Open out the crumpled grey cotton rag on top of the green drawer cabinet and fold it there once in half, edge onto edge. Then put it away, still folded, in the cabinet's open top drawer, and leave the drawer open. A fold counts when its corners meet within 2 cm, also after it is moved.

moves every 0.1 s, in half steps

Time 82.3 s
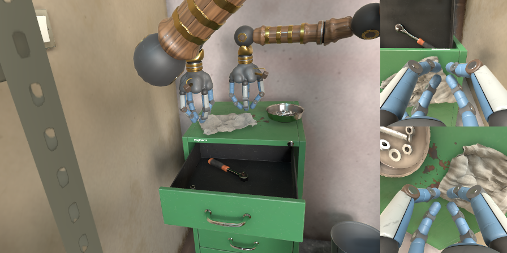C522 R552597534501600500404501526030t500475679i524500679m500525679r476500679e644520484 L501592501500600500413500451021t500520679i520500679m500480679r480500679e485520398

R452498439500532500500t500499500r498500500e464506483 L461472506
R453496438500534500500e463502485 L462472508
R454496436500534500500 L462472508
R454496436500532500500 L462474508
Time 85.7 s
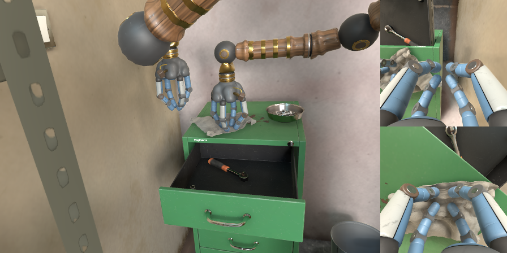C522 R531606508500600500409500541032t500474679i526501679m499526679r474500679e630526474 L482580506501600499413500451021t500520679i520500679m500480679r480500679e479510401

R507504498500466500500
R508504496500466500500
R508504496500464500500i502499500m501502500r499500500
R507502498500464500500r501500500
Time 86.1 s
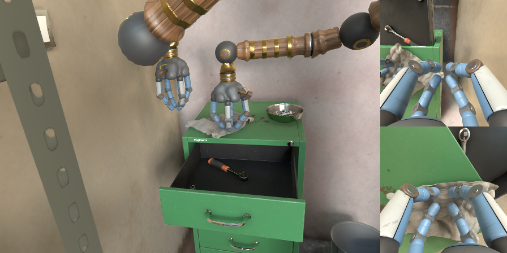C522 R532607507500600500401500516032t500474679i526500679m499526679r473500679e632525475 L482580506501600499413500451021t500520679i520500679m500480679r480500679e479510401

R505502497500466500500
R505504497500466500500
R507502495500466500500m501500501
R508502496500466500500i500499501
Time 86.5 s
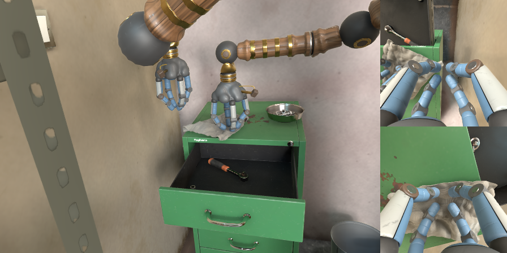C522 R533607507500600500400500490033t500475679i527500679m500527679r474500679e632524476 L482580506501600499413500451021t500520679i520500679m500480679r480500679e479510401

R507502498500466500500
R507502498500464500500
R507502498500464500500m501501500
R507504498500466500500i501500500
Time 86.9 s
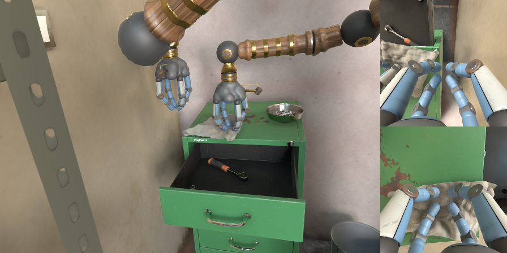C522 R533606507500600500407500464032t500474679i526499679m500526679r474500679e633523478 L482580506501600499413500451021t500520679i520500679m500480679r480500679e479510401

R507504498500466500500
R507502498500466500500t500498500
R505502497500466500500
R507502495500466500500
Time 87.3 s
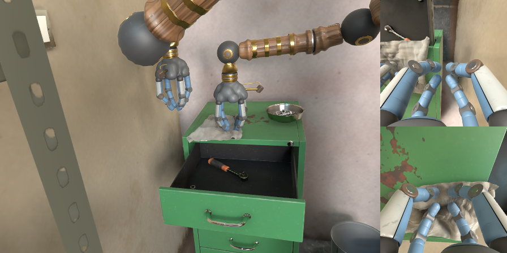C522 R534607507500600500419500442032t500474679i526500679m500526679r474500679e634522479 L482580506501600499413500451021t500520679i520500679m500480679r480500679e479510401

R508502496500464500500
R507504495500464500500i501500501 L504498498
R502504491500466500500t500501499i497500499m500497499r504500498
R500504487500468500500t500505498i493500497m500493497r508500496
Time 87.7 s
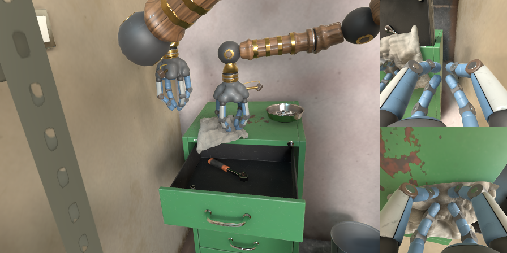C522 R534607506500600501437501423032t500473678i525500678m500525678r475500679e635522480 L482580506501600499413500451021t500520679i520500679m500480679r480500679e479510401

R500502487500466500500t500507497i490500495m500490495r511500495
R500502487500466500500t500506498i491500496m500491496r509500496
R500500487500466500500i495500498m500495498
R500500487499468502500t500500501i500501500m500499500r501500500
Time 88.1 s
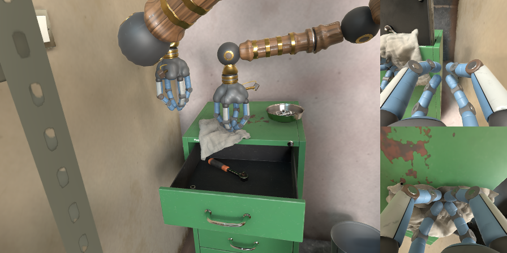C522 R533607503500600501459501409015t500481675i515500674m500515674r485500674e635521480 L482580506501600499413500451021t500520679i520500679m500480679r480500679e479510401

R500502487499468502500t500498501i503500502m500503502r498500502
R500502487500468500500t500497502i504500503m500504503r496500503
R499504486500468500500i504500503m500505503r496500503
R499504486499466502500t500497502i504500502r496500502
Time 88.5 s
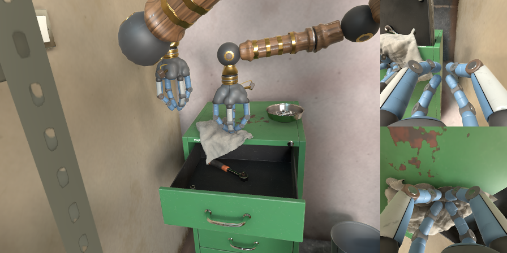C522 R533607501500600501482501402018t500480676i518500676m500518676r483500676e635520481 L482580505500600499413500451021t500520679i520500679m500480679r480500679e479510401

R500506487500466500500
R500506487498468499500t500497502m500503502
R500504484497468500500i503500502m500504502r497500502
R500504484499466502500i503501502r497500502
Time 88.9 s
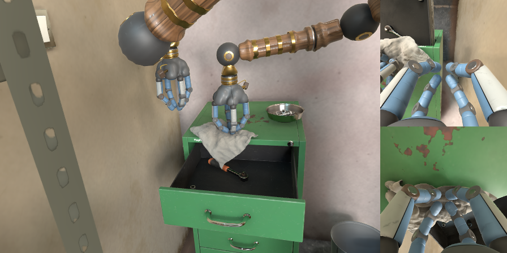C522 R532607499500600501508501400020t500479677i519499677m499519677r481500677e634519482 L482580506501600499413500451021t500520679i520500679m500480679r480500679e479510401

R502506486500466500500
R502506486498468499500
R500506484498468499500
R499504486500468500500r497500501
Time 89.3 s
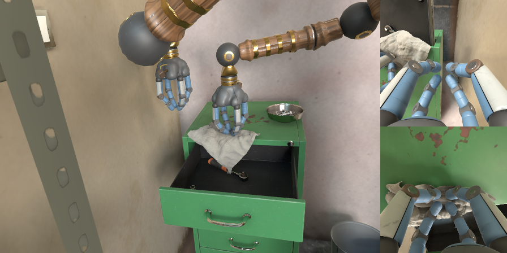C522 R531607496500600501533501406022t500478677i520499677m499520677r481500677e634518482 L482580506501600499413500451021t500520679i520500679m500480679r480500679e479510401

R499504486499468502500
R502504488497474500500
hold
Ri503500501
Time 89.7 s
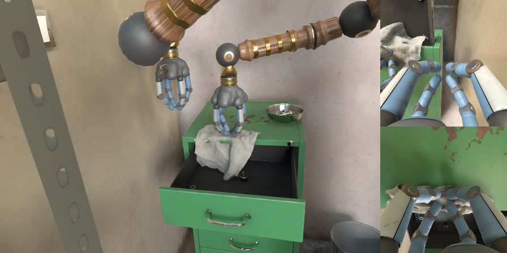C522 R531607495499600500549500413022t500478677i520500677m499520677r480501677e634517483 L482580506501600499413500451021t500520679i520500679m500480679r480500679e479510401

R503504497500500500500
Rm501502501
hold
hold
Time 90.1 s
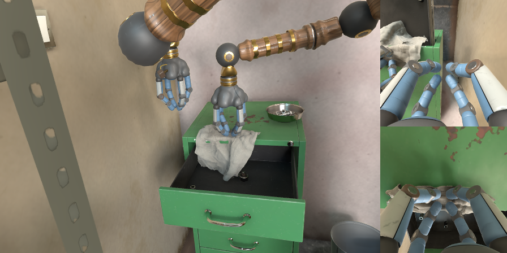C522 R531607494499600500549501413022t500478677i521500677m499520677r480501677e634517483 L482580506501600499413500451021t500520679i520500679m500480679r480500679e479510401

hold
hold
hold
hold
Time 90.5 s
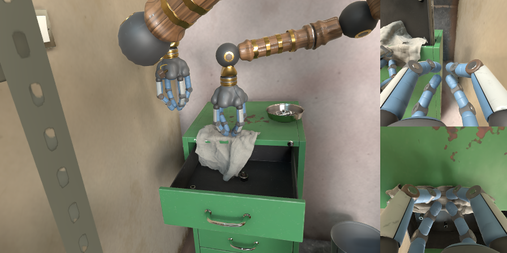C522 R531607494499600500549501413022t500478677i521500677m499520677r480501677e634517483 L482580506501600499413500451021t500520679i520500679m500480679r480500679e479510401

hold
hold
hold
hold
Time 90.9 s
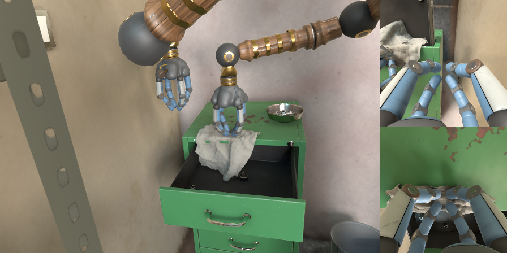C522 R531607494499600500549501413022t500478677i521500677m499520677r480501677e634517483 L482580506501600499413500451021t500520679i520500679m500480679r480500679e479510401

hold
hold
hold
R504504501
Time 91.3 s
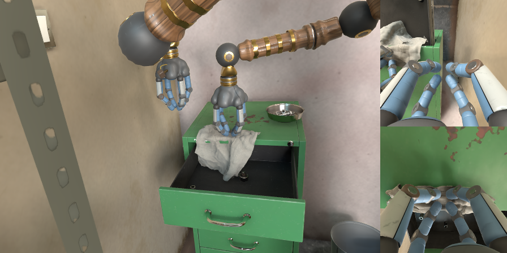C522 R531607494499600500549501413022t500478677i521500677m499520677r480501677e634517483 L482580506501600499413500451021t500520679i520500679m500480679r480500679e479510401

R507504514
R511504527
R513504534r498499501
R515504536
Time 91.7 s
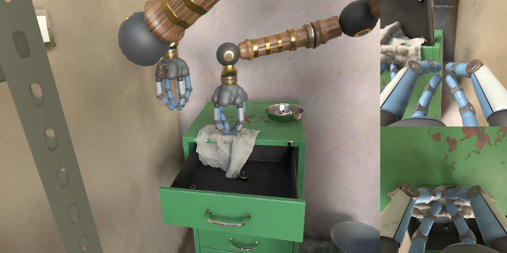C522 R532607499499600500550500413022t500479677i521500677m499521677r480501677e634516484 L482580505501600499413500451021t500520679i520500679m500480679r480500679e479510401

R515504536
R515506536
R513504534
R512504536
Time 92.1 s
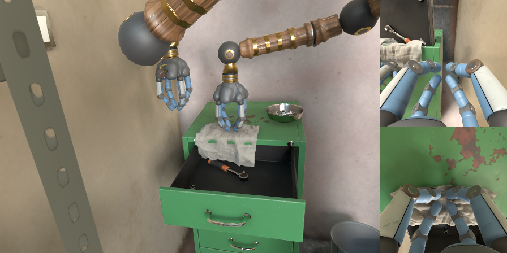C522 R534607507499600500550500413022t500479677i521500677m499521677r480501677e635515485 L482580506501600499413500451021t500520679i520500679m500480679r480500679e479510401

R513506537
R515506536
R515504536
R515504536
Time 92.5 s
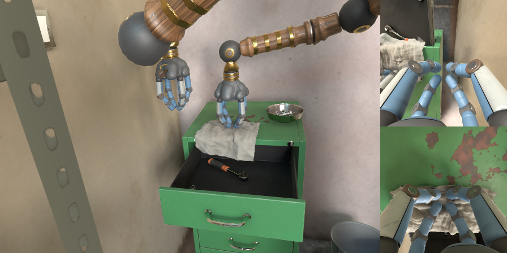C522 R536607515499600500550500413022t500479677i521500677m499521677r480501677e635513486 L482580505501600500413500451021t500520679i520500679m500480679r480500679e479510401

R515504536
R513504534
R513504534
R513504534
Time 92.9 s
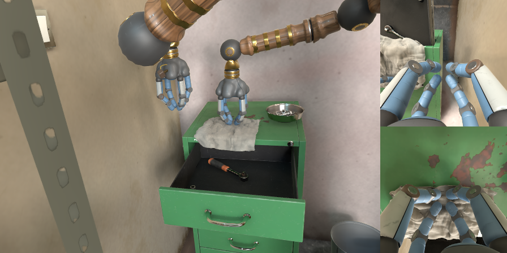C522 R538607522499600500550500413022t500479677i521500677m499521677r480501677e634512487 L482580506501600499413500451021t500520679i520500679m500480679r480500679e479510401

R513506534
R515504536
R515504536
R513504534
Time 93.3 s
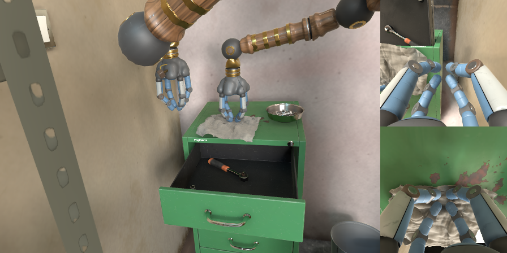C522 R540607530499600500550500413022t500479677i521500677m499521677r480501677e632510487 L482580505501600499413500451021t500520679i520500679m500480679r480500679e479510401

R513504534
R514506533
R514506533
R514506530
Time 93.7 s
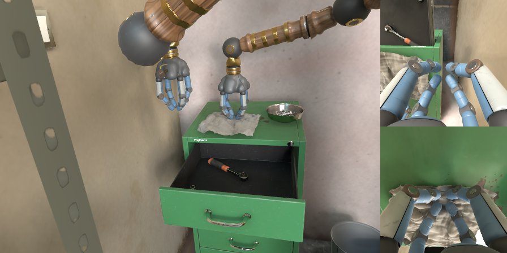C522 R541607538499600500550500413022t500479677i521500677m499521677r480501677e630508487 L482580505501600500413500451021t500520679i520500679m500480679r480500679e479510401

R510506519
hold
hold
L507498501
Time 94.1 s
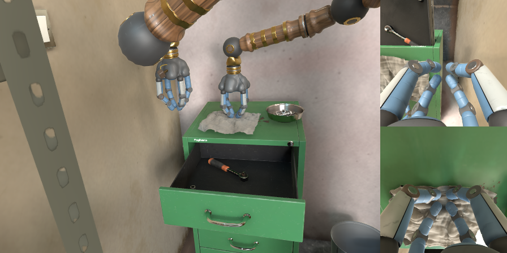C522 R542607540499600500550500413022t500479677i521500677m499521677r480501677e628507487 L482580506501600499413500451021t500520679i520500679m500480679r480500679e479510401

L525508505
L547522513
L564530520
L573534522
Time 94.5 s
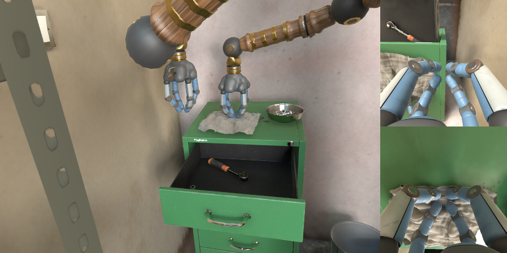C522 R542607540499600500550500413022t500479677i521500677m499521677r480501677e628507487 L491584508501600499413500451020t500520679i520500679m500480679r480500679e483512404

L576536522502500501500
L576536522e536512532
L573538519e536510532
L564536517e535512529
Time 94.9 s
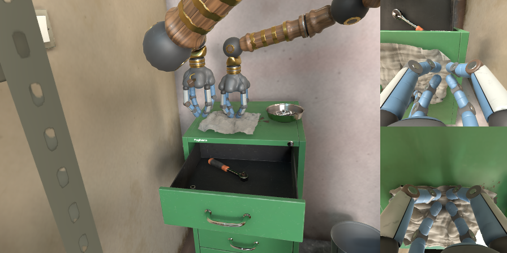C522 R542607540499600500550500413022t500479677i521500677m499521677r480501677e628507487 L507593513500600500413500451020t500520679i520500679m500480679r480500679e490516410

L545532512e529510524
L526528506
L514530502
L507532501
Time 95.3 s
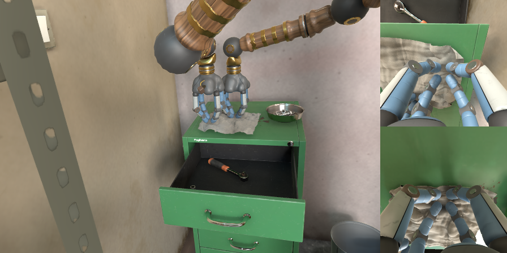C522 R542607540499600500550501413022t500479677i521500677m499521677r480501677e628507487 L514600515500600500413500451020t500520679i520500679m500480679r480500679e495518413

L503530500
L503524500
L501514498
hold
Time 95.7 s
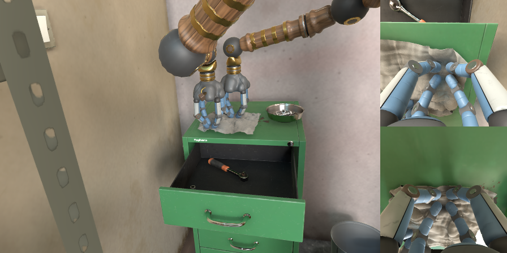C522 R542607540499600500550501413022t500479677i521500677m499521677r480501677e628507487 L514606515500600500413500451020t500520679i520500679m500480679r480500679e497520413

hold
hold
hold
R505508497
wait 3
L503502500
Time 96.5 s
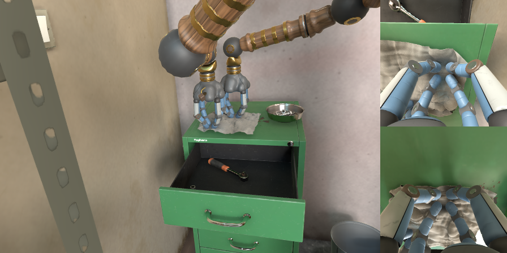C522 R542607540499600500549501413022t500479677i521500677m499521677r480501677e628507487 L514606515500600500413500451020t500520679i520500679m500480679r480500679e497520413

L498502496
L488500490
L479500485
L480502483
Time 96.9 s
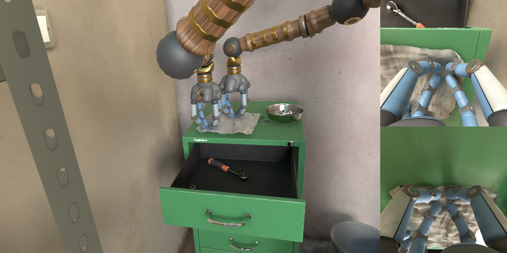C522 R542607540499600500549501413022t500479677i521500677m499521677r480501677e628507487 L511607513500600500413500451020t500520679i519499679m500480679r480500679e496521411

L480504483
L477504484
L476504482
R506508499 L476504482i501502501
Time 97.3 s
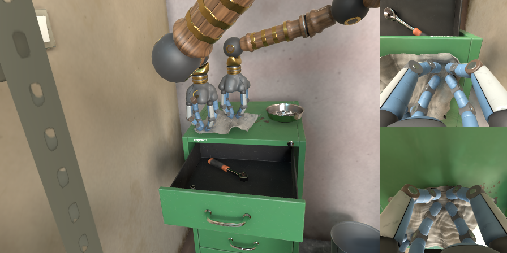C522 R542607540499600500549501413023t500478677i521499677m498521677r479501678e628507487 L506606511501600501413501451025t500519679i519500679m499475680r481500678e493522407

L474506481m501505499
L473506480m501508498
Rt500498501 L473508480m501512496
L473508480i500499499m502516494
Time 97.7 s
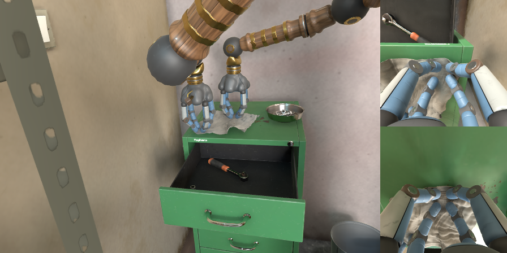C522 R541607540498600500550501413024t500478678i521500677m499521678r476502678e628507487 L502606508502600502413502451033t500520679i520501679m498467684r481500678e491523403

L470508477m503520492
L470506477496498505500m503524491
L474508481m504528488
L483508486m505532486
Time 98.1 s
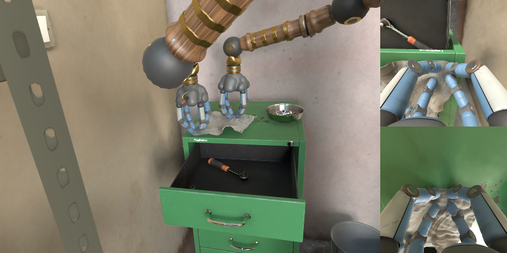C522 R541606540498600499550501413026t500477678i522500678m500522678r470503680e628507487 L498605505502600502413503451037t500520679i520500678m497463685r481500678e489523400

Lm505535484
Lm506538482
Lm506539480
Lm506540478
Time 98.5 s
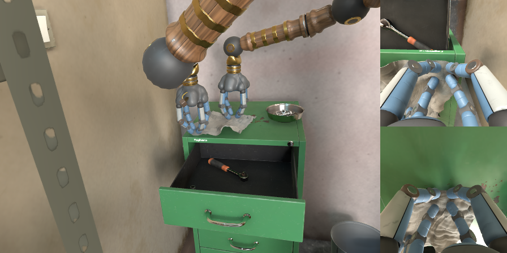C522 R541606539497600499550501413026t500477678i522500678m500522678r467503682e628507487 L498606505502600502413503451031t500520679i520500678m498469683r481500678e489523400

Lm506540477
Rt500498501i503500501m500504501r509496497 Lm506539476
Rt500497501i504500501r503497499 Lm500500501
Ri505500502 L509500502m497480513
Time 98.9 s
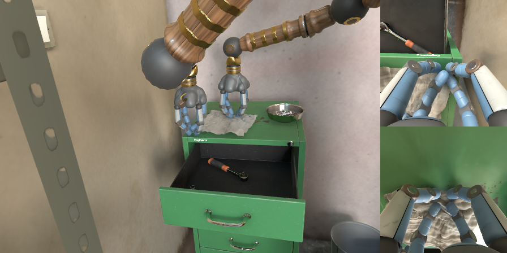C522 R541607540499600500550501413026t500477678i522500677m500523678r477500678e628507487 L496607504500600500413501450000t500520679i520500678m503501667r481500678e489523400

R508510496t500495502i506500502m500505502r499499500 L518502507m497476515
Rr498499500 L522502511m498484509r499500501
Rt500495502i506500503m501506502r498500501 L524502512m499492504
Rt500495502i506500503r498500501 L522502511
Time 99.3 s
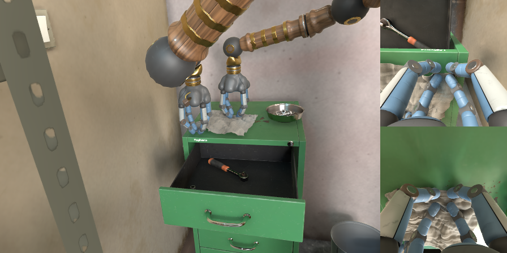C522 R542607540499600500550501413028t500476678i524500678m500524678r476499678e628507487 L500607506500600500413500451018t500520679i520500678m500482678r481500678e491523402

R507510498i507500503m501506502r498500501 L524504509
Rt500495503m500506503 L525504511m500498501
Rt500494503i507501503r497500501 L525504511
Ri507501503 L525504511m500497501r497499502
